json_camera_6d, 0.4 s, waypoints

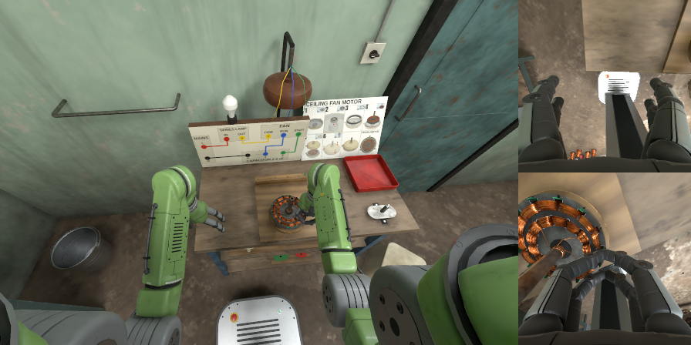R 184 177 789, -3 65 76, 94 29 -21, 0, tips 18 -5 146, 18 3 145, -18 6 147, -18 -6 147. L -196 179 667, 0 60 80, 99 -9 6, 126, tips 18 74 147, 18 -74 147, -18 -74 147, -18 74 147. Base. Camera 829, 0 -60 -80
{"right": {"position": [0.184, 0.177, 0.789], "rotation": [0.352, -0.704, 0.616, 0.935, 0.287, -0.207], "gripper": 0.000, "thumb": [0.018, -0.005, 0.146], "index": [0.018, 0.003, 0.145], "middle": [-0.018, 0.006, 0.147], "ring": [-0.018, -0.006, 0.147]}, "left": {"position": [-0.196, 0.179, 0.667], "rotation": [-0.108, -0.795, 0.597, 0.994, -0.086, 0.065], "gripper": 0.126, "thumb": [0.018, 0.074, 0.147], "index": [0.018, -0.074, 0.147], "middle": [-0.018, -0.074, 0.147], "ring": [-0.018, 0.074, 0.147]}, "base": [0.000, 0.000, 0.000]}

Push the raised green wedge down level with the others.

{"right": {"position": [0.186, 0.177, 0.791], "rotation": [0.352, -0.694, 0.628, 0.936, 0.285, -0.209], "gripper": 0.000, "thumb": [0.018, -0.001, 0.144], "index": [0.018, -0.003, 0.143], "middle": [-0.018, -0.004, 0.142], "ring": [-0.018, 0.004, 0.142]}, "left": {"position": [-0.196, 0.178, 0.668], "rotation": [-0.108, -0.794, 0.598, 0.994, -0.086, 0.065], "gripper": 0.126, "thumb": [0.018, 0.074, 0.147], "index": [0.018, -0.074, 0.147], "middle": [-0.018, -0.074, 0.147], "ring": [-0.018, 0.074, 0.147]}, "base": [0.000, 0.000, 0.000]}
